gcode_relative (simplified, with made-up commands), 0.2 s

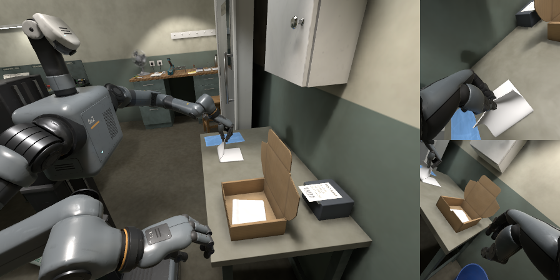R 419 -398 190, 32 13 -94, 87 36 34, 28, tips 16 25 124, 26 69 125, 6 69 124, -15 70 121. L 591 241 103, -7 0 -100, -100 7 7, 0, tips 16 -38 125, 24 -52 125, 6 -49 126, -14 -42 56. Base. Camera 469 -660 589, 4 88 -47, 99 -9 -8

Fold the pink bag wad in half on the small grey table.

T1 G91 G1 X0.0 Y0.0 Z0.0 A0.0 B0.0 C0.0 S28.4
T2 G91 G1 X28.1 Y-1.9 Z-22.6 A0.4 B5.7 C1.0 S0.4
